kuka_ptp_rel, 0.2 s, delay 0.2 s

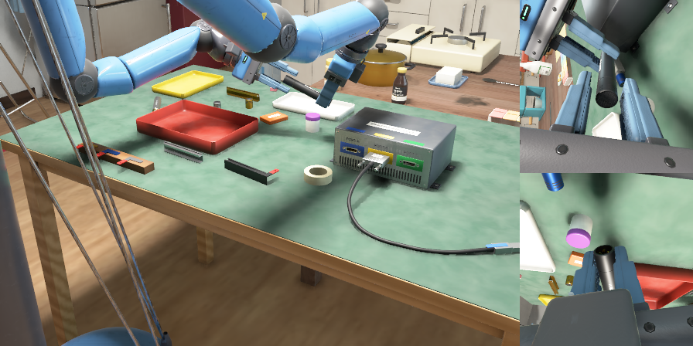R joints -15 46 48 26 -94 68, 635 35 105, -13 42 -90, -79 -59 -16, 19. L joints 6 2 102 55 -65 43, 579 100 140, 60 -69 -40, -44 14 -89, 32. Torso joints 648. Base. Camera -174 -927 541, 49 75 -45, 84 -55 0

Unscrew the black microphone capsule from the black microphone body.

R: PTP_REL {A1 0.00, A2 -0.04, A3 0.09, A4 0.00, A5 -0.04, A6 0.02}
R: GRIP(0.0)
L: PTP_REL {A1 -0.08, A2 0.06, A3 0.08, A4 -0.28, A5 -0.17, A6 -25.20}
